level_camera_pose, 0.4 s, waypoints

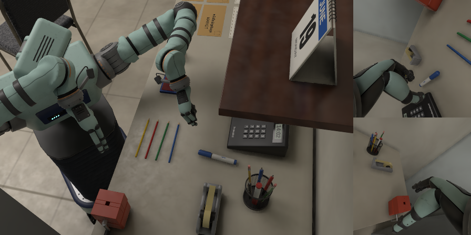R -287 764 487, 0 100 0, 53 0 -85, 81, tips 13 -10 103, 18 89 104, 3 90 105. L -22 907 631, 42 91 1, -1 -1 100, 23, tips 13 -14 104, 13 -63 105, 5 -36 62. Camera 1053, -7 82 57, 100 9 0
R428691372500600500553500415081t500500500i500500500m500500500 L494727408542591501499499600023t500500500i500500500m500500500

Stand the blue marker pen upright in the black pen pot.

L497752393562575477535500594029t500505500i500495500m500500501
